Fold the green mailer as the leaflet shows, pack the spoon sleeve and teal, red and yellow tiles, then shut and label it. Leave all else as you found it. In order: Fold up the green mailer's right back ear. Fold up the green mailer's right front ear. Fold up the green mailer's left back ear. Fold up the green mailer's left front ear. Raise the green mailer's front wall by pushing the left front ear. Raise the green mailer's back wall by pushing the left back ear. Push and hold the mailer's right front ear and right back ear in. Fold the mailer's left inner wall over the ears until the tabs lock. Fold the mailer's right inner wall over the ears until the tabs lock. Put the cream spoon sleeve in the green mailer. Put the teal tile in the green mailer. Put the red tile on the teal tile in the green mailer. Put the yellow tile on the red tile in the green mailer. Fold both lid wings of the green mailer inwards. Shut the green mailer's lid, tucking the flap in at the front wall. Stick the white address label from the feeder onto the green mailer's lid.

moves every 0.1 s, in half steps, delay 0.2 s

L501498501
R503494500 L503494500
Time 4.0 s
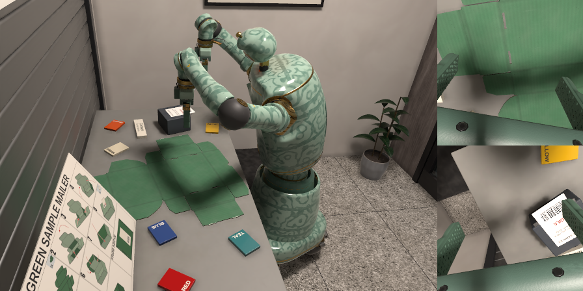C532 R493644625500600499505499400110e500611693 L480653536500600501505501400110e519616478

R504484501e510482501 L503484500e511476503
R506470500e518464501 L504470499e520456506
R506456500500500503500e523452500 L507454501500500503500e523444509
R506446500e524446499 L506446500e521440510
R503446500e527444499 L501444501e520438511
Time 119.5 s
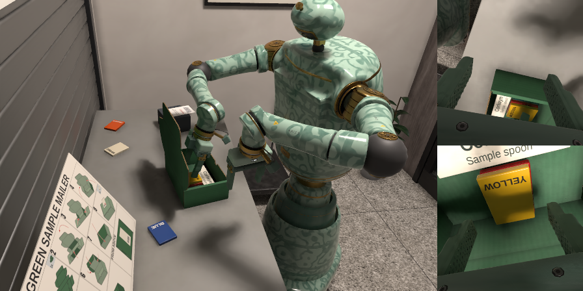C532 R484678496470594487538500408080e489622573 L524656447494598516408501460080e592597402

R466472593490446510500 L381484491e409492548
R461484603489440511500 L394486492499498501500
R461486606489440511500 L412486494
R463486604486440508500 L449492497
R463484602484438507500 L480496497500500503500
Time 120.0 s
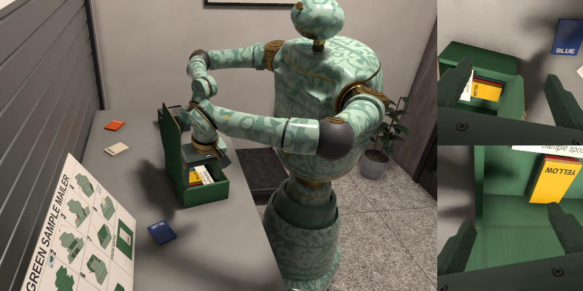C532 R478668518471590466573498432080e489621604 L495652445495598517409502459080e568595413

R464484600483436506500
R464484592482438504500
R460486556482438504500
R456488513480438503500
R456492456480436500500
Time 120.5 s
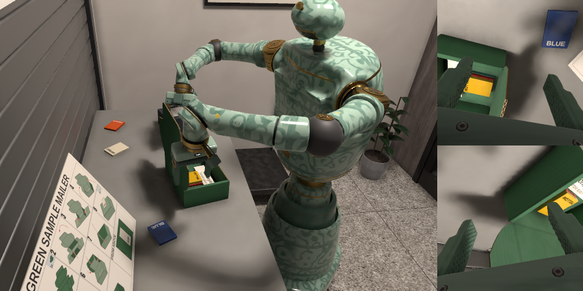C532 R469664543491582443598497480080e505619637 L491652444494598517409501460080e564596417

R457496419482438499500
R461496409484444499500
R469496423487456499500
R485496453492474500500
hold
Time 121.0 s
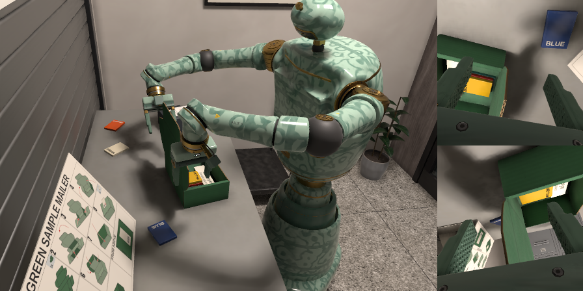C532 R457663530525572435594497533080e495625620 L490652444494598517409501459080e564596417

hold
hold
hold
hold
R503498500
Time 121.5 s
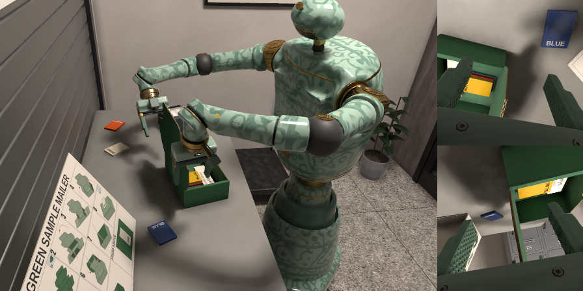C532 R455663526529570435592498540080e492626610 L490652444493598517409501459080e564596417

hold
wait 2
R503494500 L501492501
R503478500e507500490 L501476501e503504503
R503458500e514492483 L501458501e504502507
R503446500500500503500e516480479 L503446500e503490511
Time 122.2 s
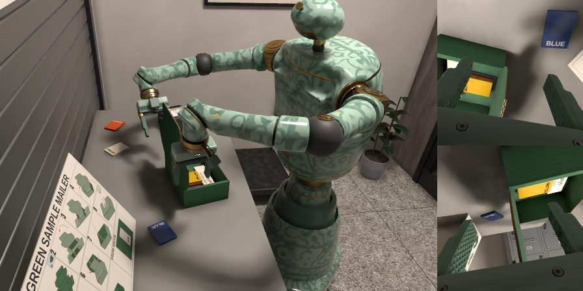C532 R456662526529570435592498540080e492626611 L490651444494598517409501459080e564596417

R503446500e514474480 L503446500e503482514
R501452499e513472479 L500452500e501480516
R499464499e514472477 L499466501e500484517
R500482500501500499500e511484480 L500482500e499496513
Re504498487 L500496500
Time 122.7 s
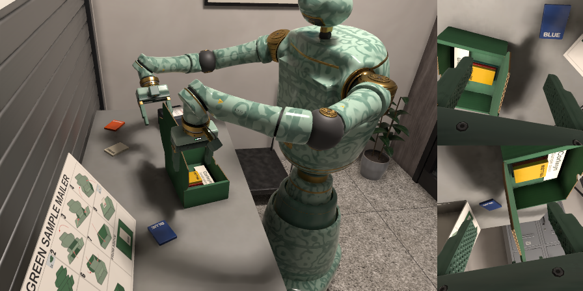C532 R456650526529571435592499540080e496621606 L491639444494598517409501459080e564593420

R500504500
hold
hold
hold
B499498496
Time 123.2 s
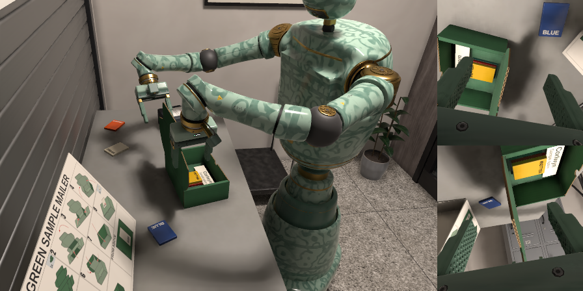C532 R456649526529571436592498540080e497620603 L490637444494598517409501459080e564593422

B499493488
B499490484
B499493488
hold
hold
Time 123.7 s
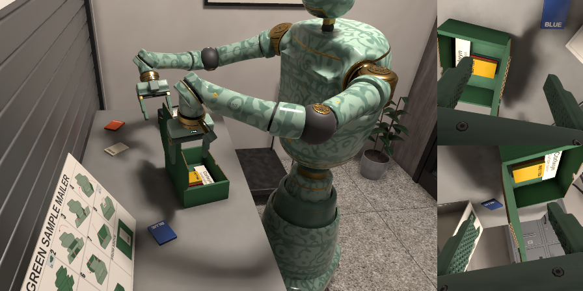C532 R455648532527571435593498537080e498620609 L487637449494598517408501462080e560592425

L503500494
hold
hold
hold
hold
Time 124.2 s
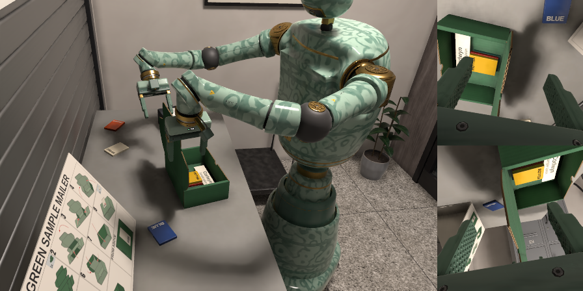C532 R455648534527571435593498537080e499620610 L486637451494598517407501463080e559593426

R504506493500500500460 L500512503500500500460
R507514487 L500524506
R510520482499500501500 L501536507
R511520477 L501540507500500503500
R513520476 L501544510
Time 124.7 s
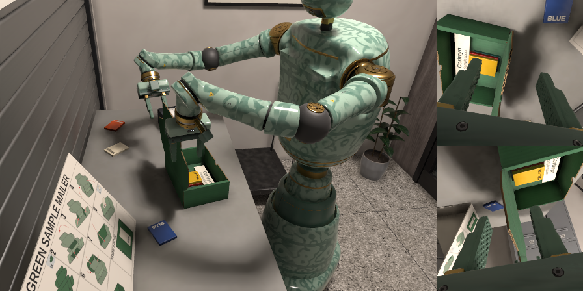C532 R455650533527571435593498537040e499620609 L486640452495598517407501463047e559594426

R513520476499500501500 L500542508
R511520480 L501540507
R509516486 L500532506499500501500
R506508492 L501518504
hold
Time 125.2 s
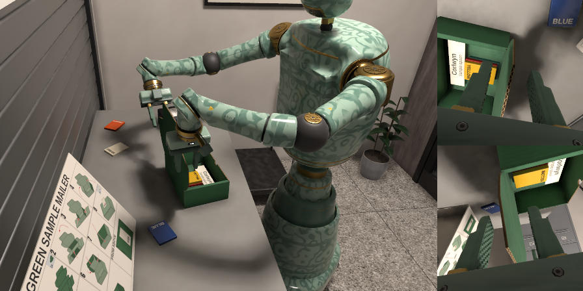C532 R458655527526570434593500537040e500624607 L486651454494598517407500463040e559600427

hold
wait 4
R500500503
hold
hold
hold
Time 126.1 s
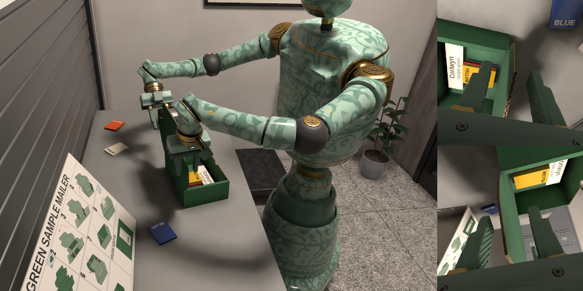C532 R458657526526570434593500537040e500625606 L486653454493598516407500463040e559602427

R501498499500500500460 L500498500500500500460
hold
hold
hold
hold
